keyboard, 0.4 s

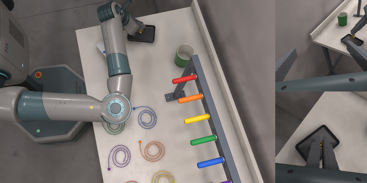R 17 961 609, 45 83 34, 61 0 -80, 6. L -88 768 911, 74 45 -50, -60 9 -79, 128. Camera 1051, 0 95 30, 100 0 0

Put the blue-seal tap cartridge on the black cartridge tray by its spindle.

R> f4 x6
